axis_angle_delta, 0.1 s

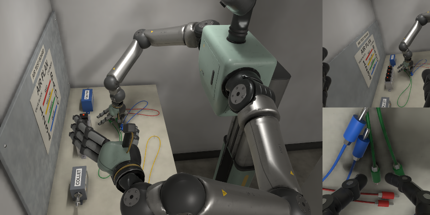R 500 -327 915, 5 -32 -95, 99 15 1, 24, tips 0 -22 145, 23 102 130, 0 20 146, -23 102 130. L 511 359 1484, 28 -96 -10, -91 -23 -34, 126, tips 0 76 145, 23 -74 147, 0 -74 147, -23 -74 147. Base. Camera 472 839 1939, -15 -76 -63, -99 15 5

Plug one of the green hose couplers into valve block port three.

right position: 0.0 -0.2 -0.6; rotation: -0.19 -0.06 0.98 0.9; thumb: 0.0 0.1 0.0; index: 0.0 0.0 0.0; middle: 0.0 0.0 0.0; ring: 0.0 0.0 0.0
left position: 0.0 0.0 0.0; rotation: 0.47 -0.85 0.23 0.1
base: 0.0 0.0 0.0
